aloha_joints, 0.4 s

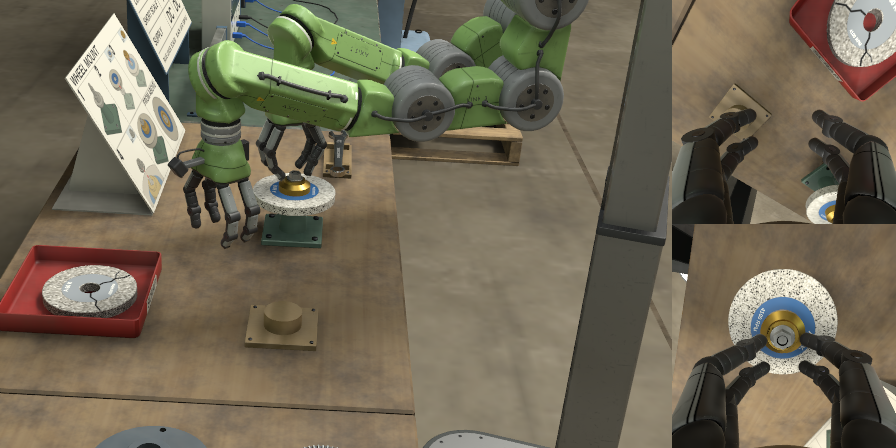R joints -38 30 15 69 119 150 114, 491 131 128, -1 0 -100, 73 69 0, 36, tips 18 -26 146, 18 26 147, -18 25 147, -18 -25 146. L joints 30 2 71 34 128 137 -114, 497 442 151, 0 0 -100, 85 -52 0, 61, tips 19 39 146, 18 -39 146, -18 -39 146, -18 39 146. Torso joints 824. Base. Camera -59 1766 895, 24 -86 -45, -95 -30 6
[0.531, 0.043, 1.233, 0.598, 2.240, 2.392, -1.984, 0.49, 0.019, 0.039, 0.146, 0.018, -0.039, 0.146, -0.018, -0.039, 0.146, -0.018, 0.039, 0.146, -0.672, 0.528, 0.258, 1.197, 2.070, 2.617, 1.982, 0.29, 0.018, -0.026, 0.146, 0.018, 0.026, 0.147, -0.018, 0.025, 0.147, -0.018, -0.025, 0.146, 0.824, 0.000, 0.000, 0.000]

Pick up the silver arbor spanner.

[0.529, 0.040, 1.236, 0.599, 2.238, 2.393, -1.983, 0.49, 0.019, 0.039, 0.146, 0.018, -0.039, 0.146, -0.018, -0.039, 0.146, -0.018, 0.039, 0.146, -0.598, 0.353, 0.490, 1.216, 1.854, 2.848, 1.770, 0.29, 0.018, -0.026, 0.147, 0.018, 0.026, 0.146, -0.018, 0.025, 0.146, -0.018, -0.025, 0.146, 0.824, 0.000, 0.000, 0.000]
